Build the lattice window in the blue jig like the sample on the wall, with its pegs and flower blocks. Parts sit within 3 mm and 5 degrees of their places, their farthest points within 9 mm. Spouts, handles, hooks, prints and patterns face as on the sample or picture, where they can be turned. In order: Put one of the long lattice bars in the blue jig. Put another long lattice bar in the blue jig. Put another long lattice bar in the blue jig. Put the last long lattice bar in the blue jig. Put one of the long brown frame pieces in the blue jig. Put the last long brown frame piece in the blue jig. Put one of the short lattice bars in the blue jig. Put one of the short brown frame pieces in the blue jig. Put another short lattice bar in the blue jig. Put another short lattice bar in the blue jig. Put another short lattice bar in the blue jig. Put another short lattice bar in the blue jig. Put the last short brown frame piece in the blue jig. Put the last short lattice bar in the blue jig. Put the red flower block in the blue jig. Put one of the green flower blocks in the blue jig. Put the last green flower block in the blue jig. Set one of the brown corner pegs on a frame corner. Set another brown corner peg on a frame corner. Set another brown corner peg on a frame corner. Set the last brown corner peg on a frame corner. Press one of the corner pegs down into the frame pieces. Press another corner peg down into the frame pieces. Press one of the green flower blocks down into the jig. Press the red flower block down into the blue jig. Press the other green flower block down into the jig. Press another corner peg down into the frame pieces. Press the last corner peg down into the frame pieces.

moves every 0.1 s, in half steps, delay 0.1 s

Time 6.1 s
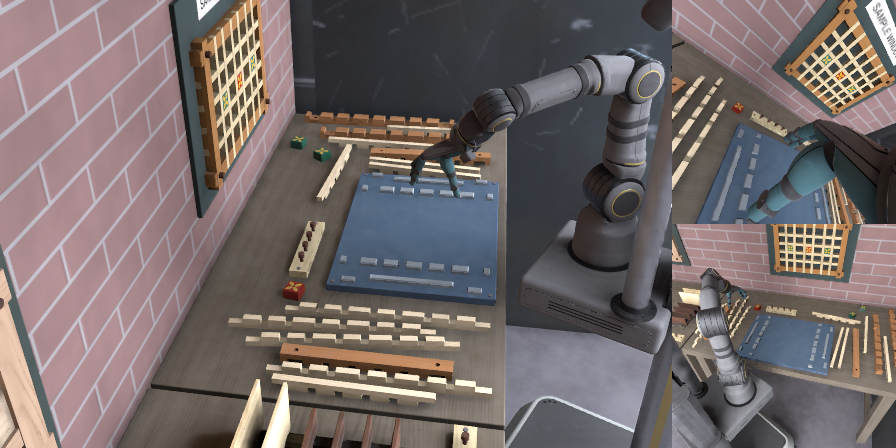C532 R550698603500600500417500556081t513490603i518589604m503590605e646648621

hold
R499500506t500506501i500494501m500494500
R497500512t500511501i500489501m500488500
R490500532t500511501i500488501m500488500
R481502557t500512500i500489500m500488500
R471502590t500511500i500489500m500488500
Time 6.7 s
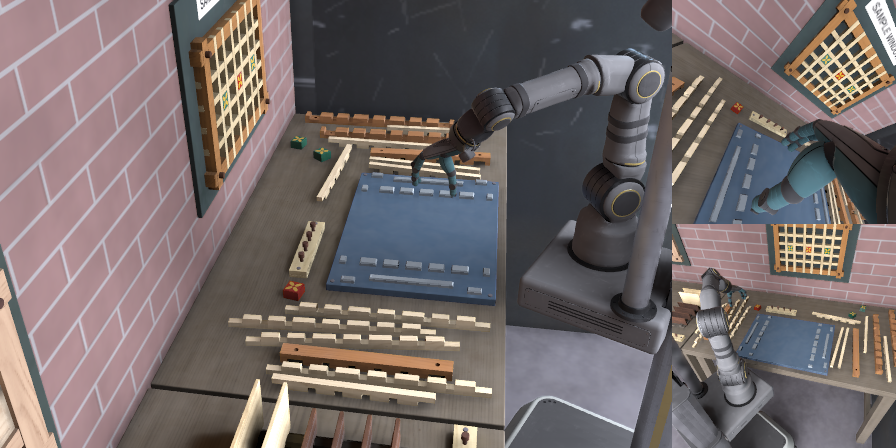C532 R549698606500600500417500556065t513500605i518578606m503578605e646648621

R465502615t500512500i500489500m500488500
R460502632t500513500i500489500m500488500
R458500640t500511500i500488500m500488500
R460500634t500510500i500494500m500495500
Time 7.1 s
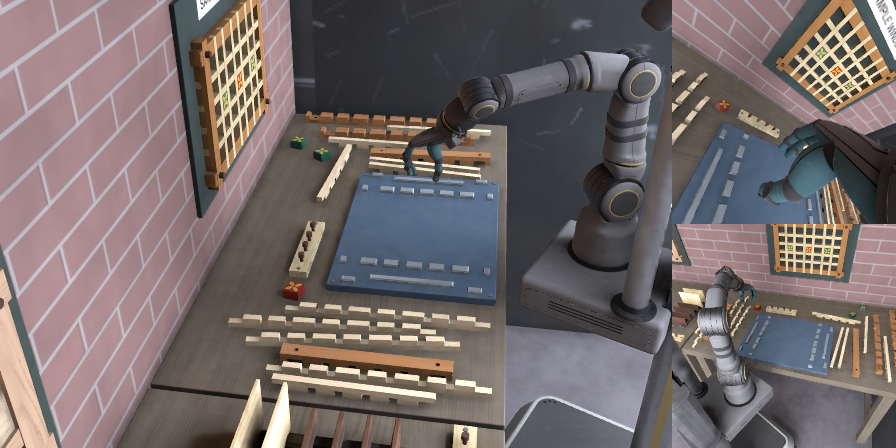C532 R544698620500600500417500556042t513512605i518566606m503566605e645648622

R463500623t500503500i500494500m500495500
R470500595t500503500m500497500
R479500565t500504499i500495499m500497499
R489502536t501515496i500489497m500494498
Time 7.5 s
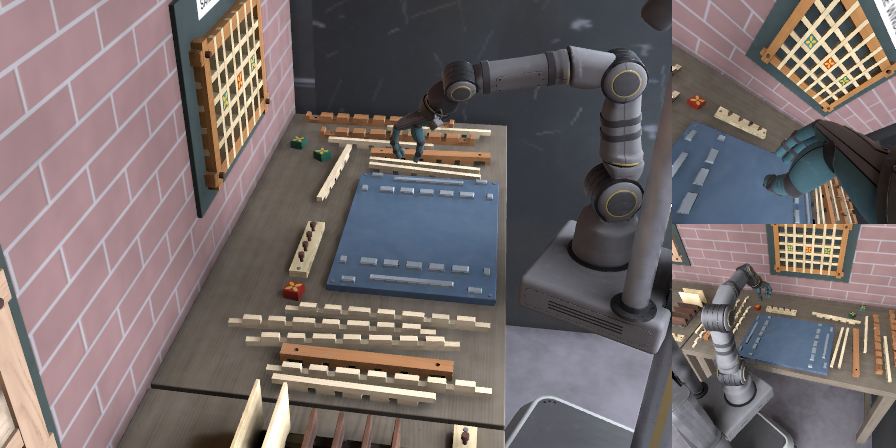C532 R537698641500600500417501556025t513520605i518557606m503558605e638648624

Rt500501500i500501500m500499500
R498502508i500503501
Rm500502501
hold
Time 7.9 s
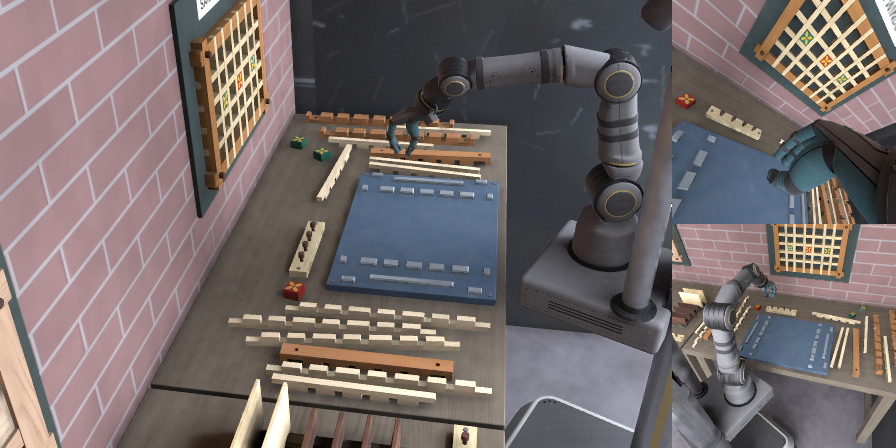C532 R536698644500600500417500556019t513524604i518556605m503556605e638648624

hold
B500500501
B498503509
B495507524
B491511540
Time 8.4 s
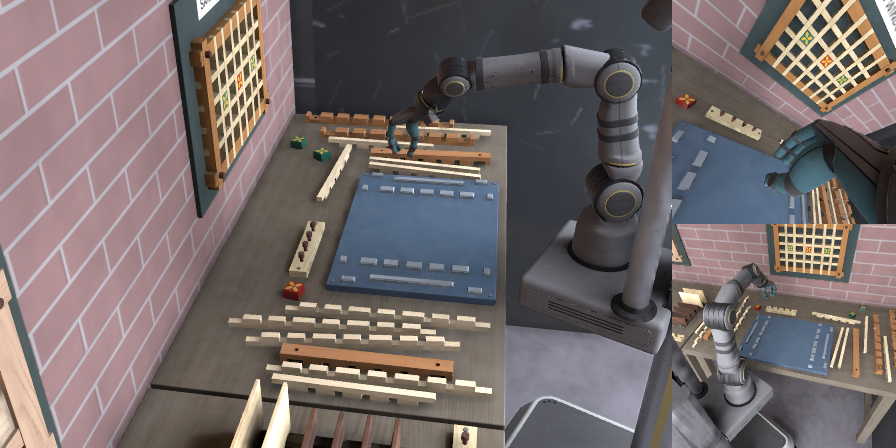C532 R536698641500600500416500555022t513522605i518557606m503557605e637648621

B488514553
B486517563
B484519569
B484520571
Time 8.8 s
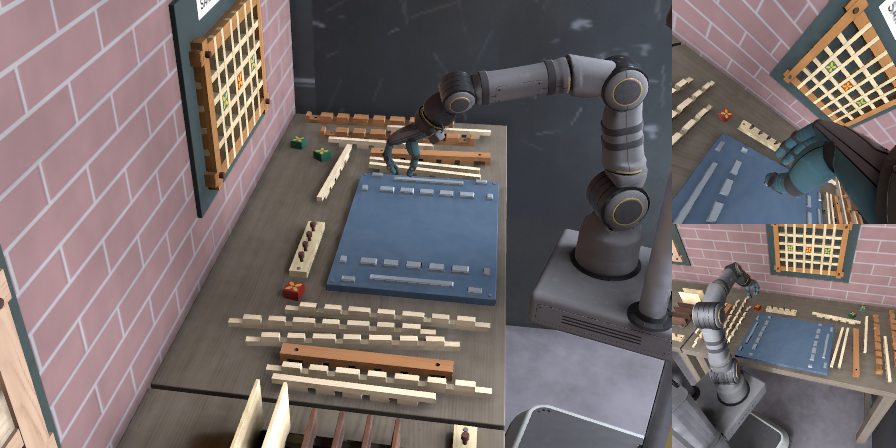C532 R534698612500600500408500540022t513522605i518557606m503557605e638648608

B484519568
B486517562
B488514553
B491510540
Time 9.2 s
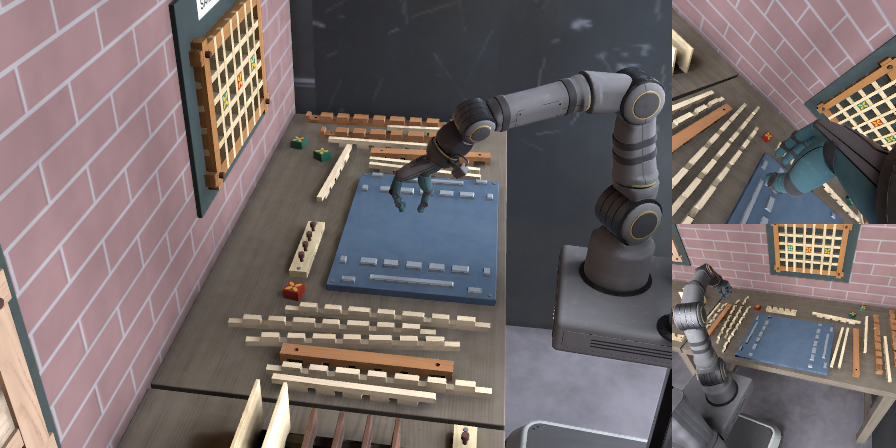C532 R538698577500600500402500522022t513522605i518557606m503557605e640648595

B495506524
B498505509
B500512501
B499526499
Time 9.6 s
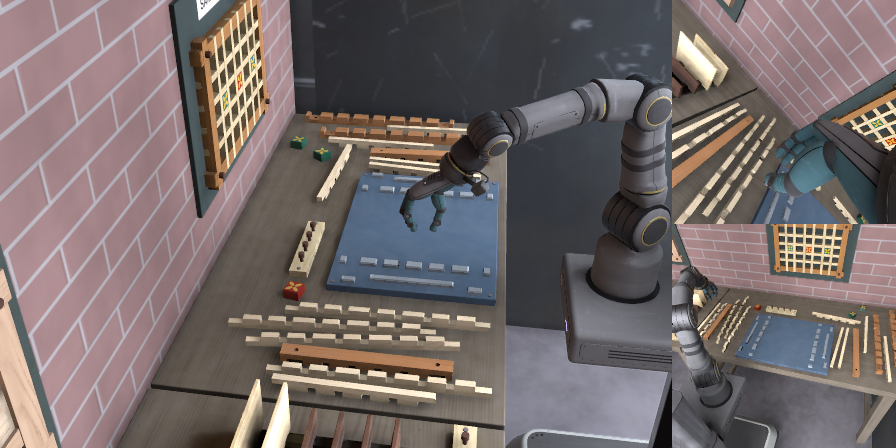C532 R541698567500600500401500516022t513522605i518557606m503557605e641648590

B499541499
B498551500
B498555500
B498552500
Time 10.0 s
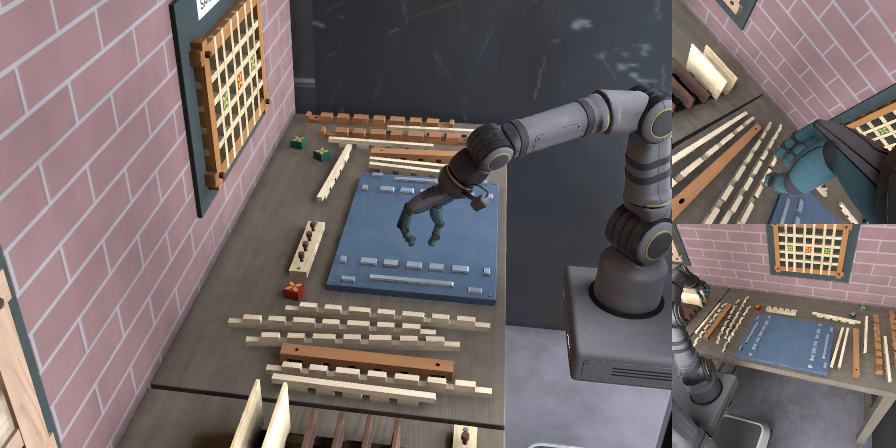C532 R539698549500600500401500516022t513522605i518557606m503557605e639648571

B499544499
B499531499
B499515500
hold
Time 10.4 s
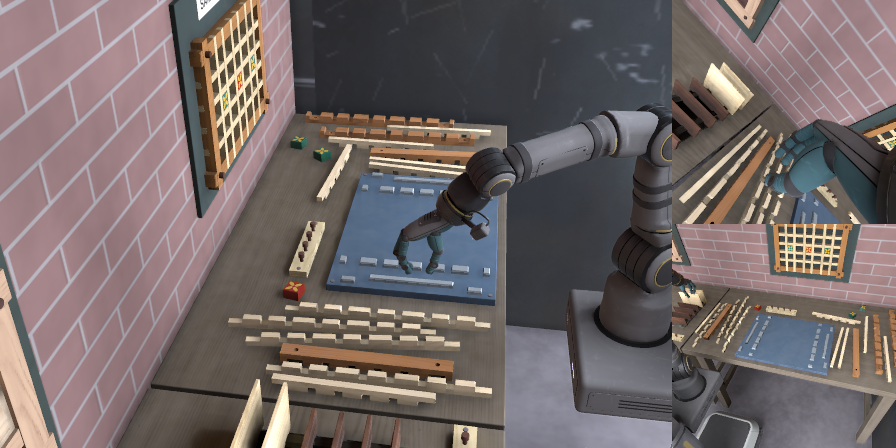C532 R536698532500600500401500516022t513522605i518557606m503557605e637648557

hold
hold
hold
hold
